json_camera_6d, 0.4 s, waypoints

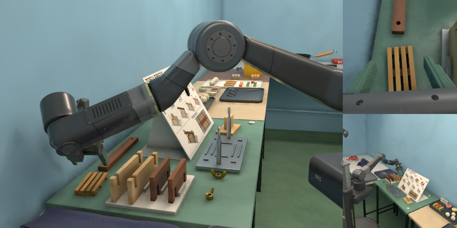R -220 126 939, 10 57 82, 99 0 -13, 74. Base. Camera 438, -3 -96 -26
{"arm": {"position": [-0.220, 0.126, 0.939], "rotation": [0.076, -0.822, 0.565, 0.992, 0.004, -0.127], "gripper": 0.074}, "base": [0.000, 0.000, 0.000]}

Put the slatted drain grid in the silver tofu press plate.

{"arm": {"position": [-0.215, 0.171, 0.985], "rotation": [0.073, -0.825, 0.561, 0.992, 0.001, -0.128], "gripper": 0.074}, "base": [0.000, 0.000, 0.000]}
